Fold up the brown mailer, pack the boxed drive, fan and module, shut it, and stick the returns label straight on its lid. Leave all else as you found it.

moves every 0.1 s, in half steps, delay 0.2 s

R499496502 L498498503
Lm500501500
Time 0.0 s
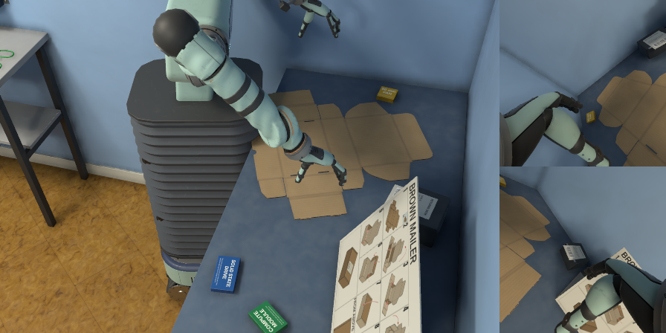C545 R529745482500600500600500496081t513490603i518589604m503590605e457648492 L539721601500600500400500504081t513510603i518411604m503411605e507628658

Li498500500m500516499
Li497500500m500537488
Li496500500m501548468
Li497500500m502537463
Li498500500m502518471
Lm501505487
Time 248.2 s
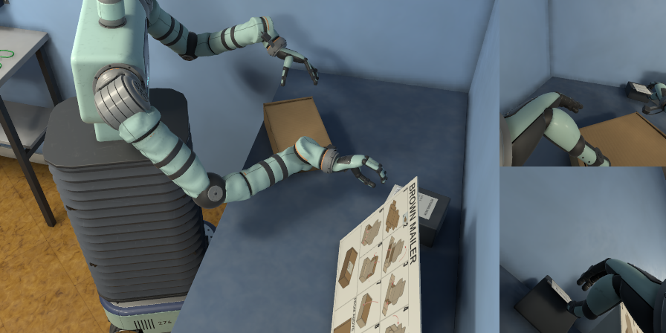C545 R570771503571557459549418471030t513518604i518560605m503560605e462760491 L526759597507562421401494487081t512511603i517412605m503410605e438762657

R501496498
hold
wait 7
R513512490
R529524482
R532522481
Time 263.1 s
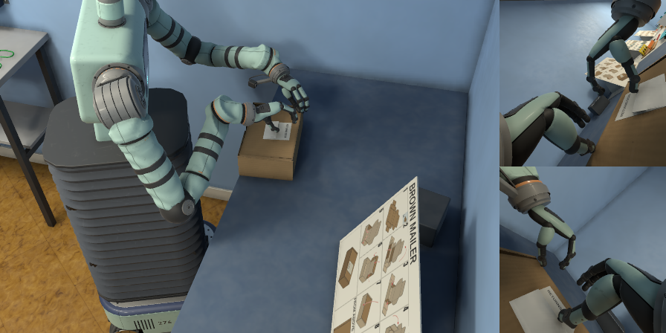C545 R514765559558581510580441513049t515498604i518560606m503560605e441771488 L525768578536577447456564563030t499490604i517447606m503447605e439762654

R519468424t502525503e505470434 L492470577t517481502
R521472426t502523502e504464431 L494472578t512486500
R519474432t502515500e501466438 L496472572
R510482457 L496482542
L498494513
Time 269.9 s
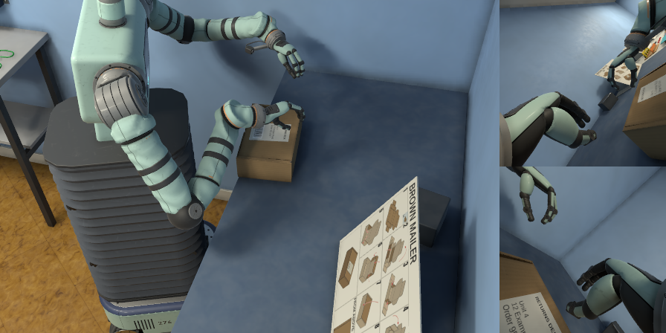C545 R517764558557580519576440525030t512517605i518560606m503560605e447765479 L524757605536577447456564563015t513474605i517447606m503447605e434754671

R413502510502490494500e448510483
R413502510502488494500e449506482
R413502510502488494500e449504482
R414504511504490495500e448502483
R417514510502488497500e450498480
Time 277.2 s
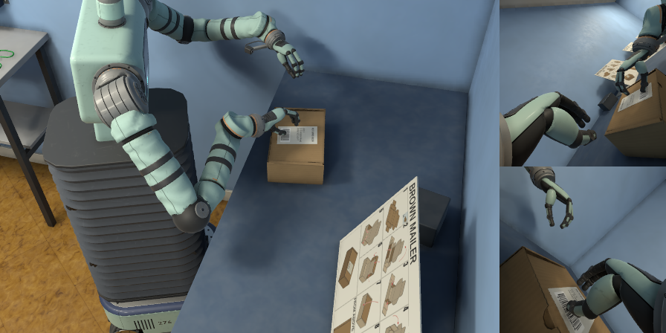C545 R515771560553581527572441537028t513520604i518560606m503561606e453757469 L523757604537577447456564563015t513474605i517447606m503447605e434754671

R500482500t499494501
R489484502
R476496502t500499500
R479508502
R493516500t500501500
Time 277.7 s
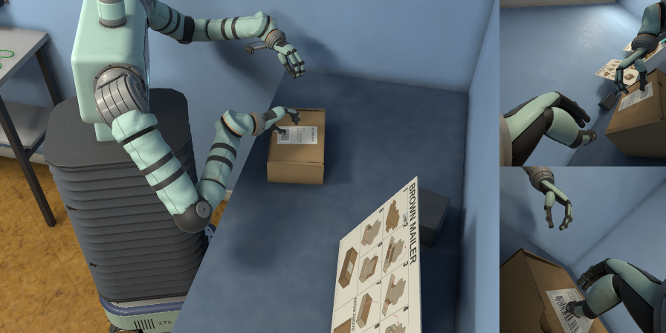C545 R515770560552581527572442537031t512517605i518560606m503561606e453757469 L524757605536577447456564563015t513474605i517447606m503447605e434754671

R498512499
Rt500498500
hold
Rt500494501
Rt500493501
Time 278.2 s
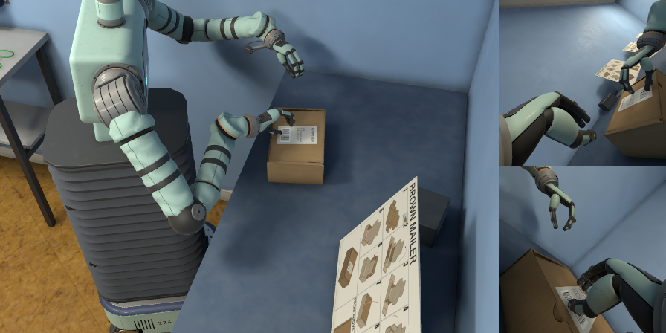C545 R512772561552581527572441537026t513522604i518560606m503561606e450758469 L523757604537577447456564563015t513474605i517447606m503447605e434754671

Rt500492501
R500498497t500491501
R500470483t500490502
R500442463t499490502e512466464
R499444442t500498500e503452442
R499464422t500503500e485444426
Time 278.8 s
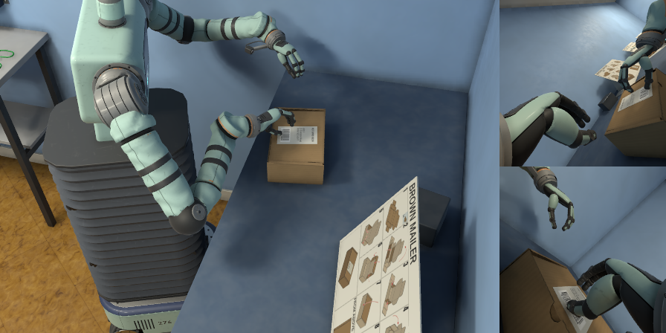C545 R512770559552581527572442537031t513517605i518560606m503561606e451757468 L523757605536577447456564563015t513474605i517447606m503447605e434754671

R499474414t500505499e473438422
R500474413e468432426
R502474414e462426431
R501476416e458422439
R501476416e455418446
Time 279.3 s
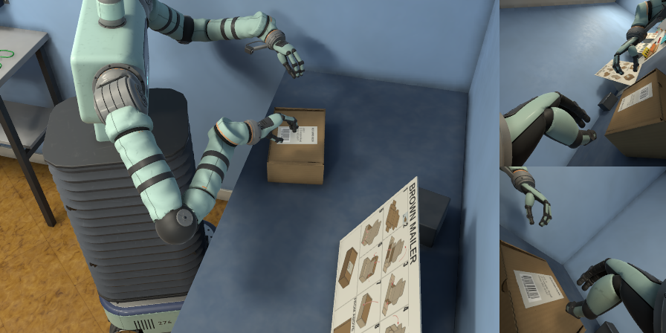C545 R513759538552581527572441537031t513517605i518560606m503561606e446741448 L523757604536577447456564563015t513474605i517447606m503447605e434754671

R502478421e458424459
R500484453
R498494486
hold
hold
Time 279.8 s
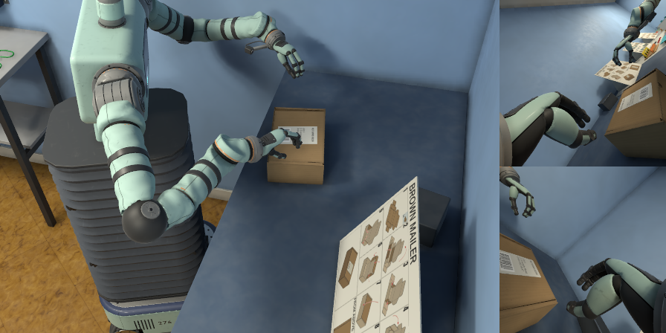C545 R513754518552581527572441537030t513518604i518560606m503561606e435721435 L523757604536577447456564563015t513474605i517447606m503447605e434754671

hold
hold
R497496500
hold
hold
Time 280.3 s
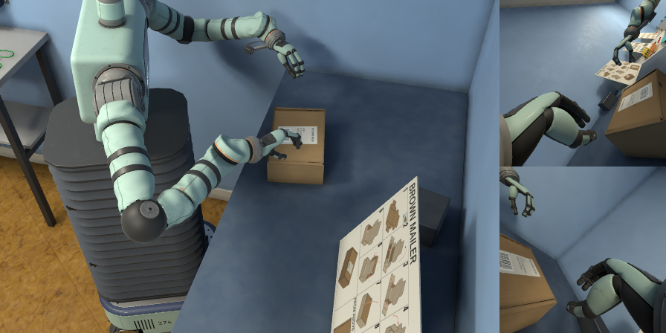C545 R513754518552581527572441537030t513518604i518560606m503561606e435721435 L523757604536577447456564563015t513474605i517447606m503447605e434754671

hold
hold
hold
hold
hold
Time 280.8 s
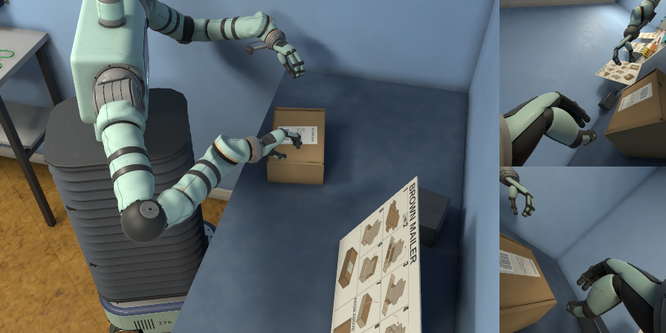C545 R513754518552581527572441537030t513518604i518560606m503561606e435721435 L523757604536577447456564563015t513474605i517447606m503447605e434754671

done
